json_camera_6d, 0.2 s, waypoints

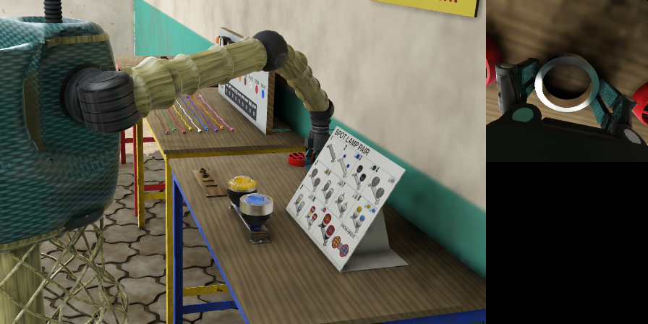R 267 35 2290, -3 95 31, 26 30 -92, 98. Base. Camera 751, 3 -95 -31
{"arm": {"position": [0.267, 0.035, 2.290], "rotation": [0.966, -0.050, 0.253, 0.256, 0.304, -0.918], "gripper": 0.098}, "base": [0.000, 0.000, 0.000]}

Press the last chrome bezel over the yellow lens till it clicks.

{"arm": {"position": [0.267, 0.035, 2.290], "rotation": [0.965, -0.051, 0.256, 0.260, 0.303, -0.917], "gripper": 0.075}, "base": [0.000, 0.000, 0.000]}
